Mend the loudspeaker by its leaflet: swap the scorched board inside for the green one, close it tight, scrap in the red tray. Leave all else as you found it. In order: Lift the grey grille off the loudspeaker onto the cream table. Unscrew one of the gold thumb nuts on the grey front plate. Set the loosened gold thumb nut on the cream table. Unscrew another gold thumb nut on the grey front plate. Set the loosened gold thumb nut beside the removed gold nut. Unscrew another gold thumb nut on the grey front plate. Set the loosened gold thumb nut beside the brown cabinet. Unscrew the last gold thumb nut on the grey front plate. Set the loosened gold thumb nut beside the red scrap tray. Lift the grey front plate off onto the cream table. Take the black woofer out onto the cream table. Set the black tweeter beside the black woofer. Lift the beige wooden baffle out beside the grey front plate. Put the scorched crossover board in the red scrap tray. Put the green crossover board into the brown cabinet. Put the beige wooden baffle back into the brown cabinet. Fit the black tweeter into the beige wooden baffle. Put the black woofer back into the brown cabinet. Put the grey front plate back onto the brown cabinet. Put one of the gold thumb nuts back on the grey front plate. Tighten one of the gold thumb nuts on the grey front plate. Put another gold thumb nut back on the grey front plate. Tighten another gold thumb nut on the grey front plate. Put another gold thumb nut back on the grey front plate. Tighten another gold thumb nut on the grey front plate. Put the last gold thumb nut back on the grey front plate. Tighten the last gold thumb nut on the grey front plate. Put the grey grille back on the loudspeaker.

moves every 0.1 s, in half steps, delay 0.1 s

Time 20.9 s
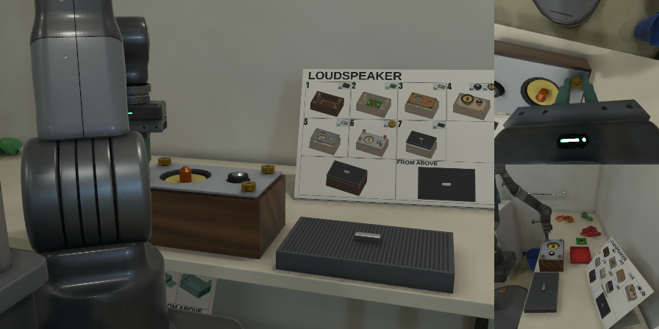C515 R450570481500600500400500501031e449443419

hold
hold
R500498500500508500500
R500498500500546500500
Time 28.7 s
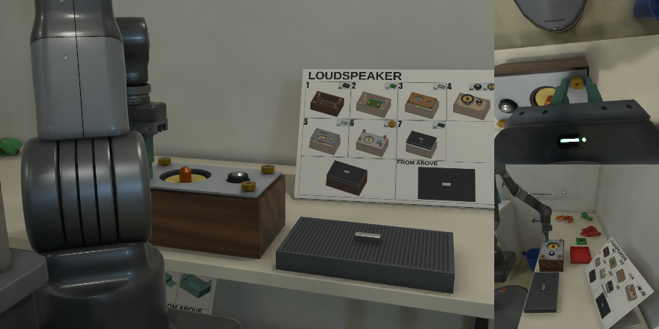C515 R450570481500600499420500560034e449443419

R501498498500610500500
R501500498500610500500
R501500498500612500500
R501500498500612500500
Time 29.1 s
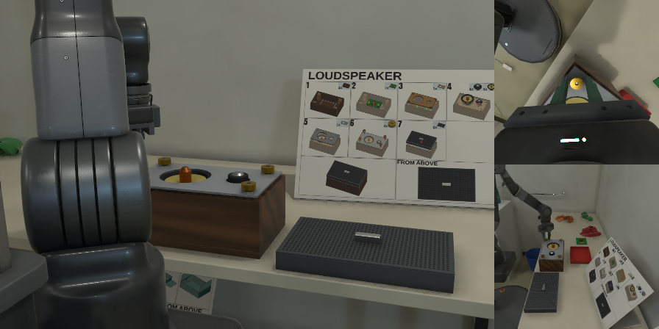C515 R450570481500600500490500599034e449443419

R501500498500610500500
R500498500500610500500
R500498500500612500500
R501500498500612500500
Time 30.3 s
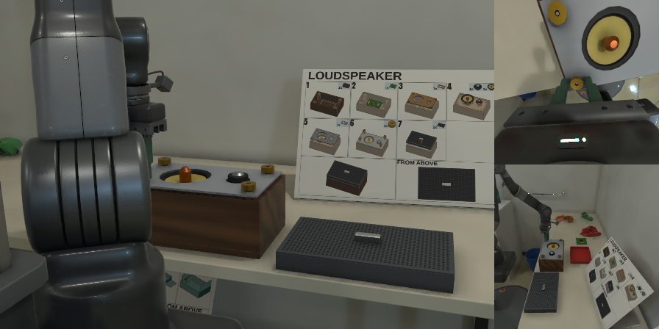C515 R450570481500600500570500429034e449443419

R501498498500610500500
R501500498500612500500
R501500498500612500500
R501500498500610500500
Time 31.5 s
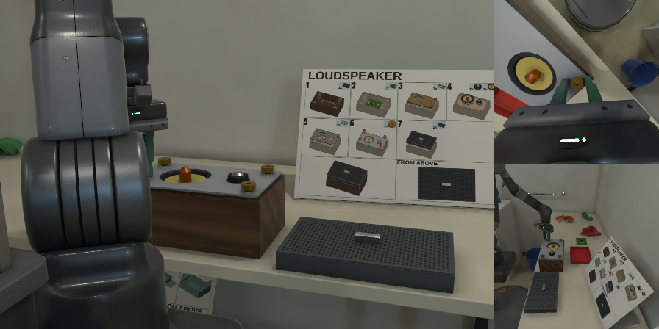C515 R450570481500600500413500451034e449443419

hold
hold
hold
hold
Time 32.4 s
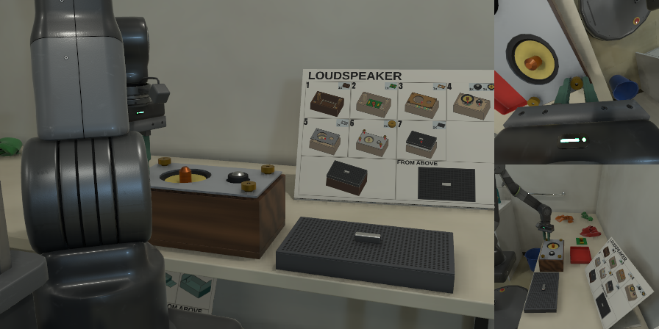C515 R450570481500600500450500413024e449443419

R500500500500390500500
R500500500500388500500
R501500498500388500500
R501500498500390500500
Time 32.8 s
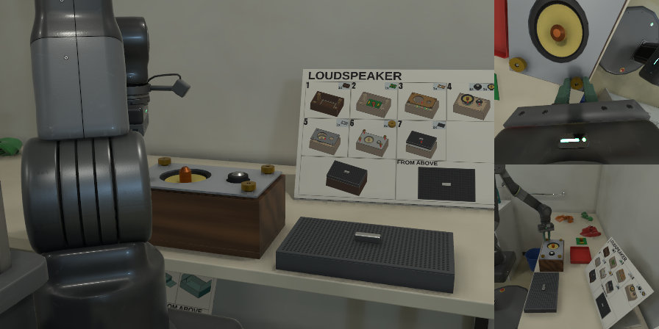C515 R450570481500600500530500404024e449443419

R501500498500390500500
R501500498500388500500
R501500498500388500500
R501500498500390500500
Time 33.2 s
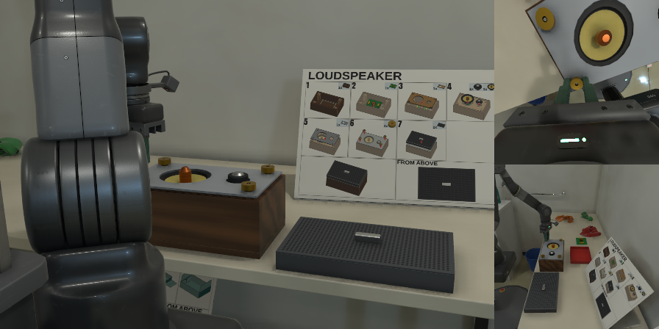C515 R450570482500600500594500466024e449443419

R501500498500390500500
R501500498500388500500
R501500498500388500500
R501500498500390500500
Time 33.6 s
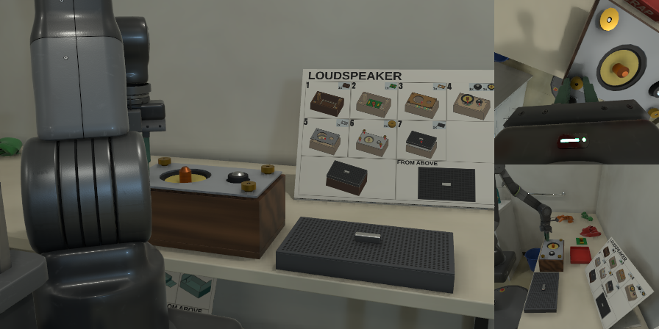C515 R450570482500600500593500537024e449443419

R501500498500390500500
R501500498500388500500
R501500498500388500500
R501500498500390500500
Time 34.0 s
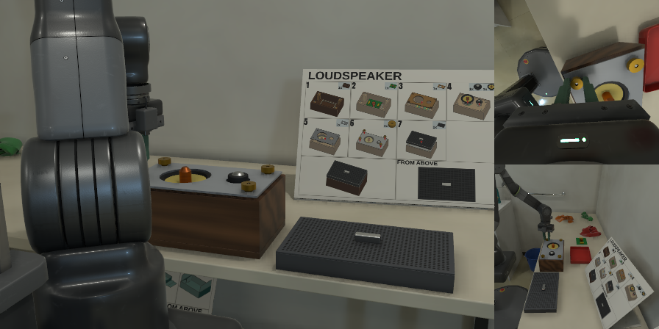C515 R450570481500600500536500593024e449443419

R503500499500390500500
R503500499500388500500
R503500499500388500500
R503500499500390500500
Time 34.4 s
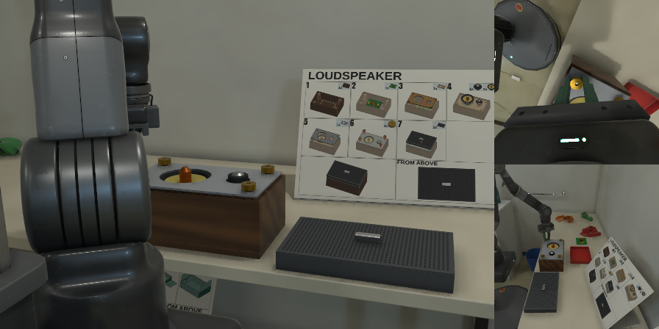C515 R450570481500600500448500585024e449443419

R503500499500390500500
R503500499500388500500
R502500501500388500500
R502500501500396500514
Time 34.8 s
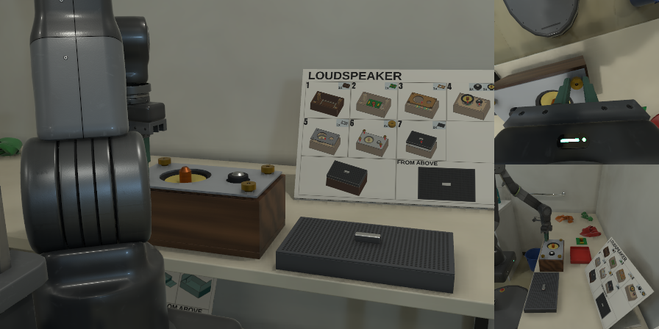C515 R450570481500600499402500520024e449443419

R502500501500436500510
R500500500500476500500
hold
hold
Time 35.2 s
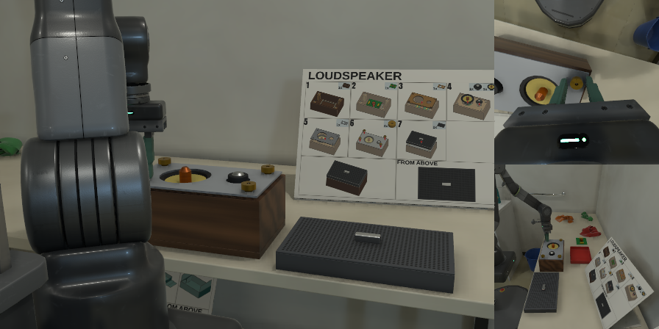C515 R450570481500600499400500500034e449443419

hold
R501500498502508501500
R501500498502546501500
R503500499500588500500
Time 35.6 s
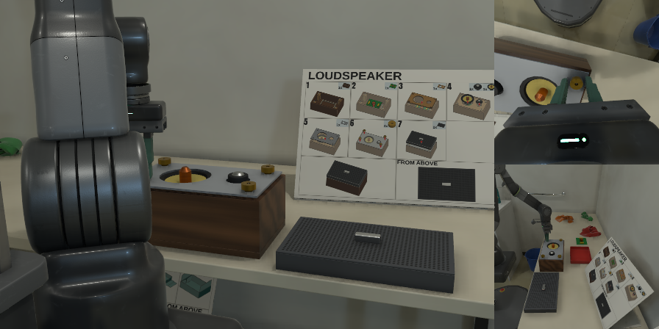C515 R450570481500600500403500523034e449443419

R503498499500608500500
R501498498500610500500
R501498498500610500500
R500500500500610500500
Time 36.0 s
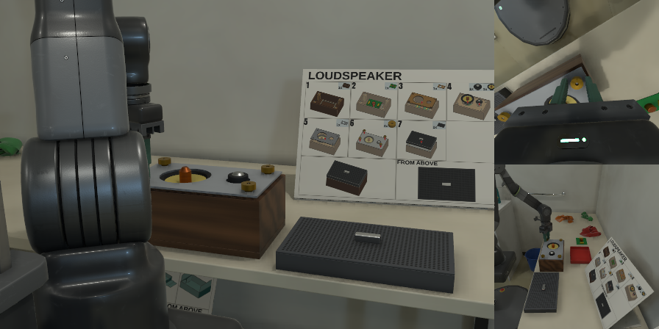C515 R450570481500600500442500581034e449443419

R500500500500612500500
R501500498500612500500
R501498498500610500500
R501498498500610500500
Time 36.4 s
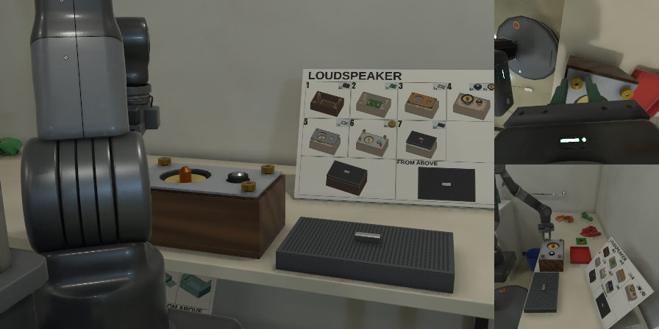C515 R450570481500600500520500598034e449443419

R500500500500610500500
R501500498500610500500
R501500498500612500500
R501498498500612500500
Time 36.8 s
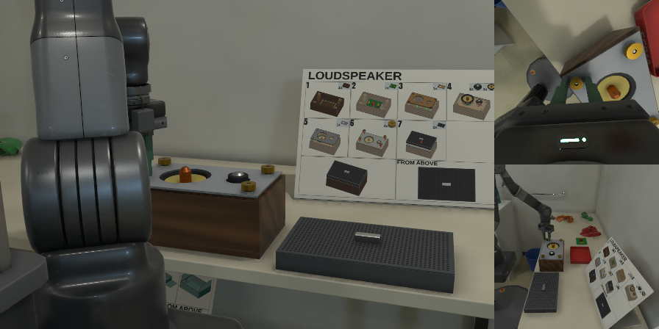C515 R450570481500600500586500552034e449443419

R500498500500610500500
R500498500500610500500
R501500498500612500500
R501500498500612500500
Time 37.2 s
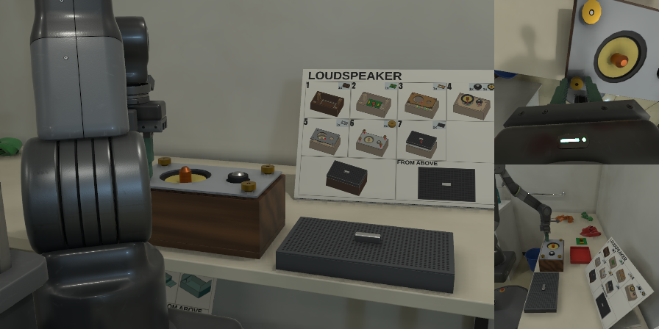C515 R450570482500600500596500472034e449443419

R501500498502610501500
R501500498502610501500
R501498498500610500500
R501498498500610500500
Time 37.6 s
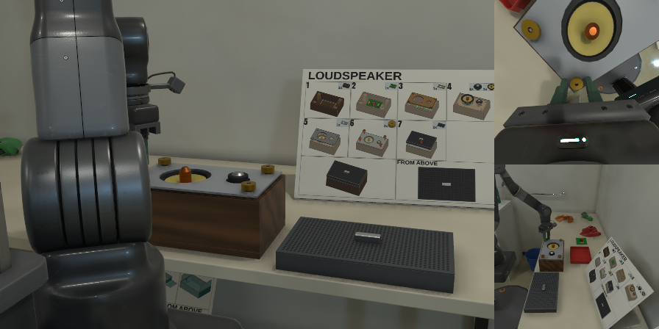C515 R450570481500600500545500411034e449443419

R501500498500612500500
R501500498500612500500
R502498501502610501500
R501498498502610501500
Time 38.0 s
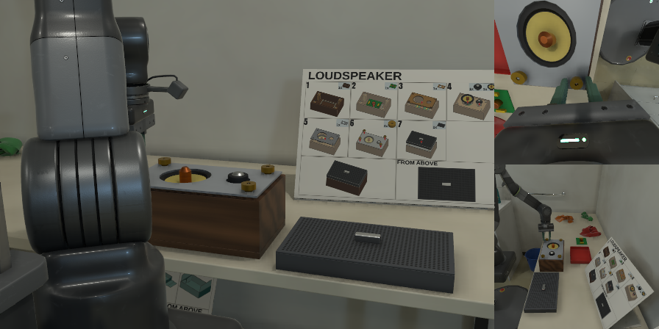C515 R450570482500600500466500406034e449443419

R501500498500612500500
R501500498500604500500
R500500500500564500500
R501498498500524500500
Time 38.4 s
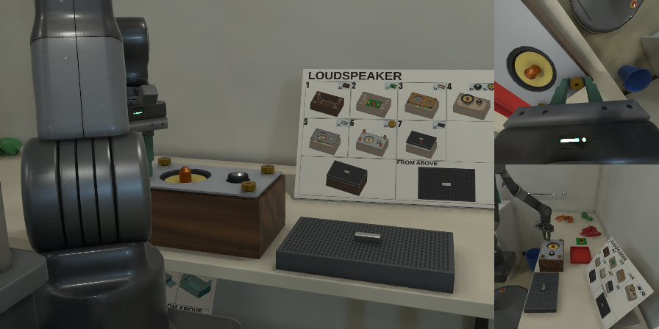C515 R450570481500600500413500450034e449443419

hold
R501498498500500500466
hold
hold
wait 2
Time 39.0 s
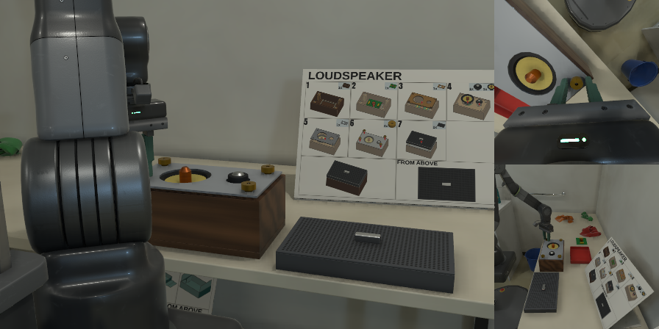C515 R450570481500600500413500451024e449443419

hold
R501500498500492500500
R501500498500458500500
R501500498500422500500
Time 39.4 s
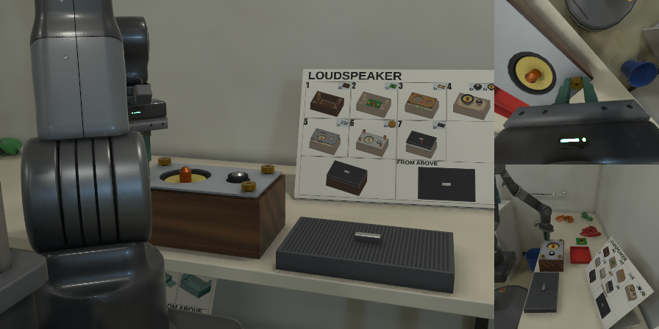C515 R450570481500600500416500446023e449443419

R501500498500404500500
R501500498500400500500
R501500498500400500500
R501500498500400500500
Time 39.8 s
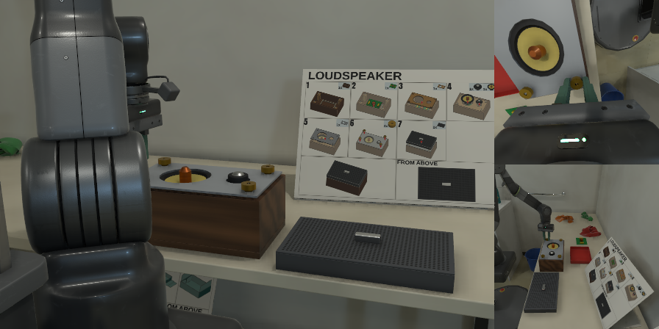C515 R450570481501600500480500402023e449443419

R501500498500400500500
R501500498500402500500
R501500498500402500500
R501500498500400500500
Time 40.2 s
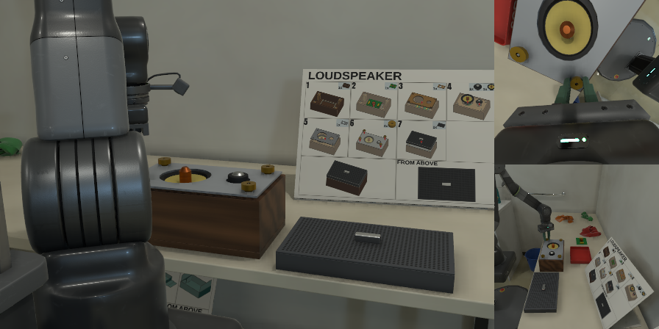C515 R450570481501600500551500414023e449443419

R501500498500400500500
R501500498500400500500
R501500498500400500500
R501500498500400500500
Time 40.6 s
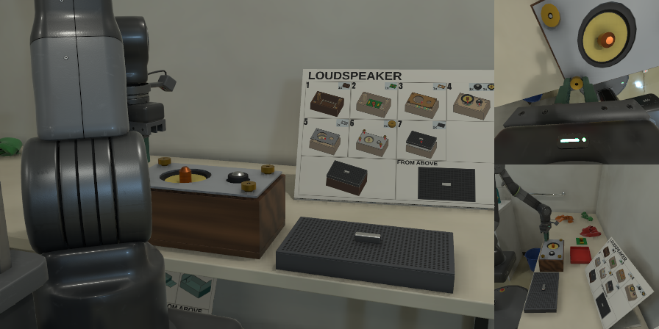C515 R450570481500600501596500471023e449442419

R501500498500400500500
R501500498500400500500
R501500498498400499500
R501500498500408500500
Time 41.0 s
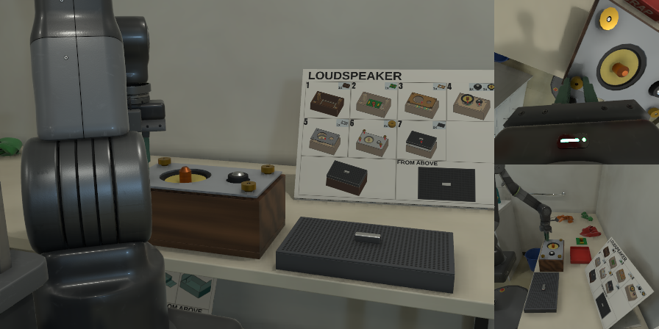C515 R450570481500600500590500543023e449443419

R500498500500442500500
R500494500500478500500
hold
R501496498
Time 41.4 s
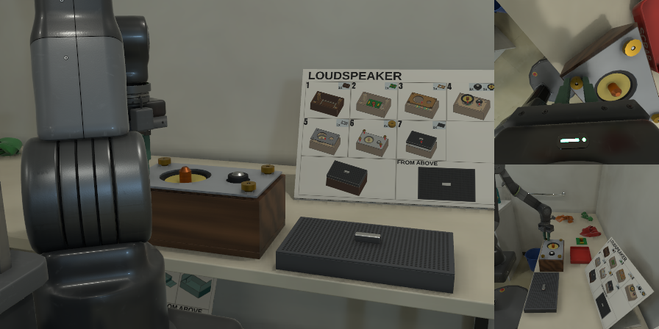C515 R450569482500600500576500565023e450442418

hold
hold
R501480498500506500500
R497462501500512500500
R484462509500522500500
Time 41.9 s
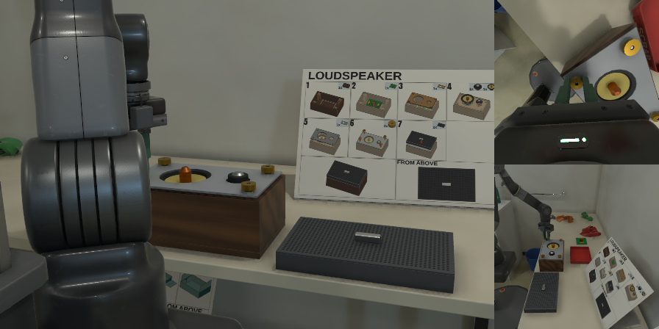C515 R450566481500600500578500563023e450441415

R468474518500530500500
R457492525500534500500
R456506529500534500500
R459520526500534500500
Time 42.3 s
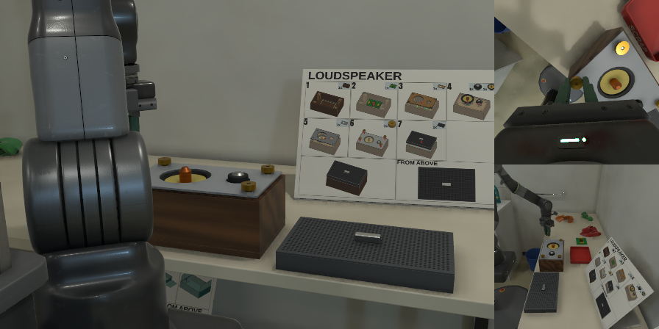C515 R443562486500600500590500544023e447442418

R462530522502534501500
R468538518501536503500
R473544516499536502500
R476548515500534500500
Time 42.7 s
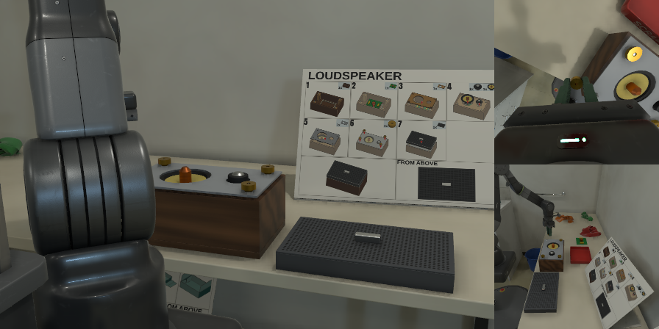C515 R435569491500600500598500519023e442446426

R476548513502534501500
R476546513502534501500
R476546513500534500500
R478548513500534500500
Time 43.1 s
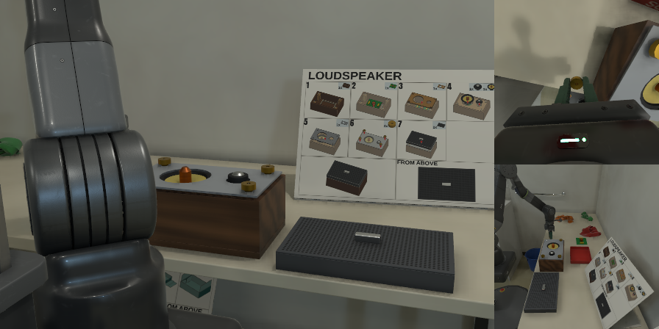C515 R430580494500600500600500494023e436452435

R479548511502534501500
R482542508502530501500
R487534506500524500500
R494518504500514500500
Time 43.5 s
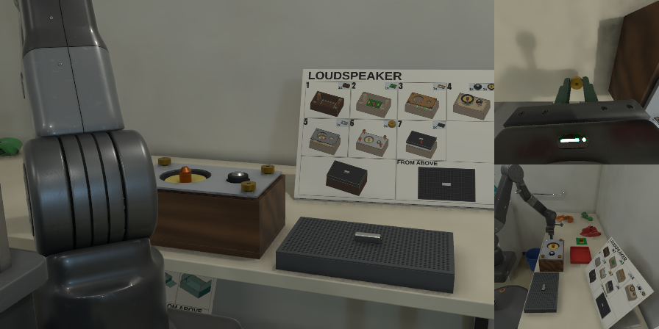C515 R425591497501600500595499469023e432457442

hold
hold
hold
hold
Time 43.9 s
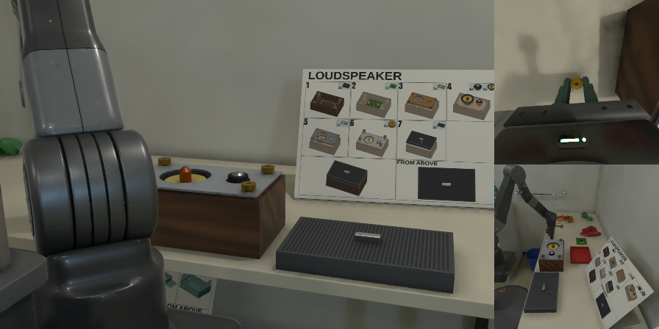C515 R425591497501600500594499467023e431458443

hold
R501514496
R501528496
R501528498
R503520499501500503514
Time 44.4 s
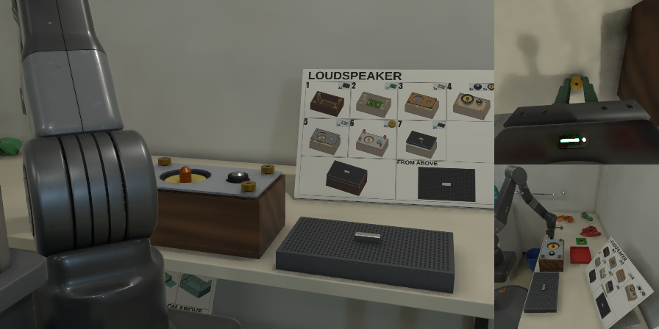C515 R425596497501600500594499467023e430460446

R503510499501500503512
hold
hold
hold
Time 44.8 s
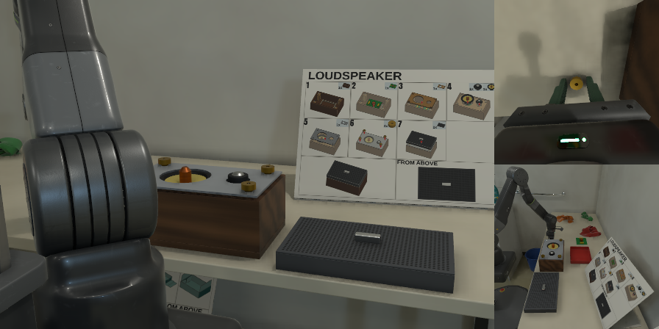C515 R425598497500600500594500467035e430461447

hold
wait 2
R501476498500502500503
R501454498500508500500
R506440500500518500500
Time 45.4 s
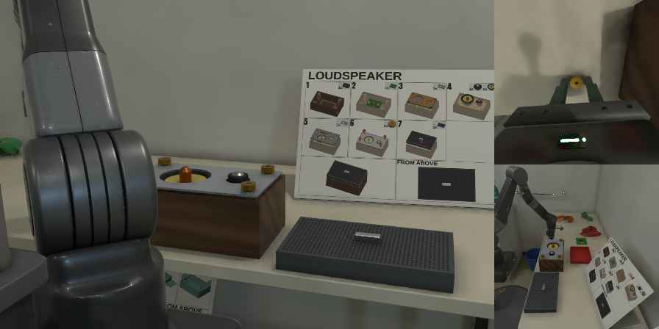C515 R425591497500600500593500463035e431458444

R515438501500530500500
R522438504500536500500
R528440506500536500500
R530442506500536500500
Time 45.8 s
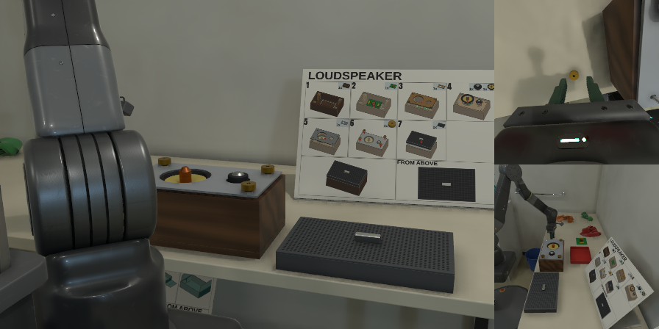C515 R430578498500600500580500440038e437452437

R531442507500536500500
R531442507500536500500
R533444508500536500500
R541452511500534500500
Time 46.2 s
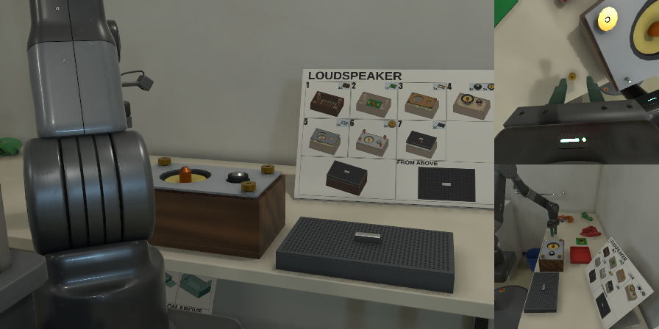C515 R435568500499600500564501423038e442448430

R548462513500534500500
R557476514498536499500
R560486515501536498500
R564492517501536498500
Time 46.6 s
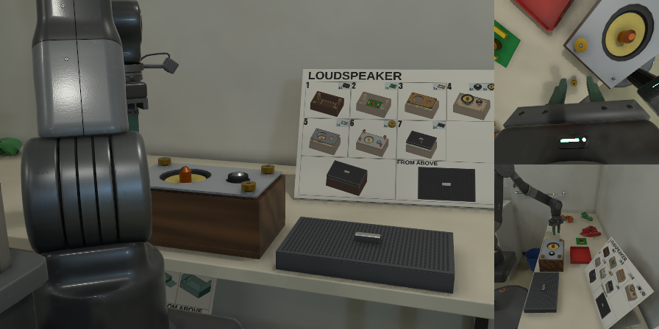C515 R449562504500600500538500408038e448447430

R562492516500534500500
R555494513500530500500
R543496509500524500500
R524498504500514500500
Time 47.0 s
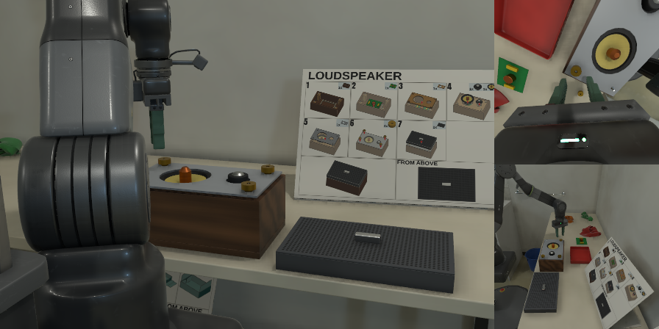C515 R458561507500600500520500402038e452448432

hold
R501498498501500498500
hold
R499498497
